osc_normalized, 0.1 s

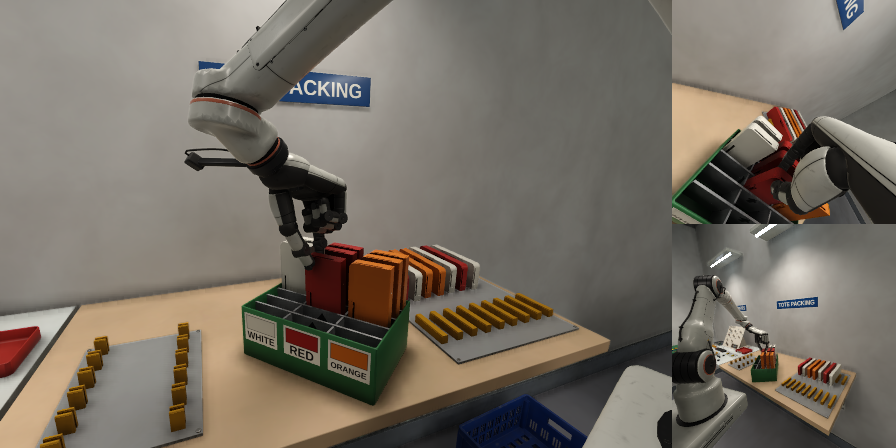R 612 59 193, -15 -16 -98, 36 -93 10, 5, tips 21 49 176, 22 86 178, 10 64 90, -15 61 80, -31 59 73. Base. Camera 146 399 395, 74 -63 -24, -64 -77 2

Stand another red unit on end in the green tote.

[-0.001, 0.004, 0.007, 0.000, 0.000, 0.000, 0.91, -0.001, -0.006, 0.001, 0.000, 0.000, 0.000, 0.000, 0.000, 0.000, 0.000, 0.000, 0.000, 0.000, 0.000, 0.000, 0.000, 0.000, 0.000]
